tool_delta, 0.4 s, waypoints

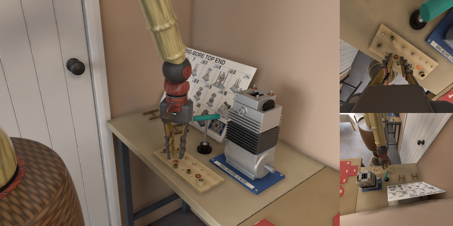R 22 511 760, 1 100 0, 95 0 -30, 21. Base. Camera 562, 0 44 90, 100 0 0

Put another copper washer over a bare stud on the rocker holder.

R501500522500500491500
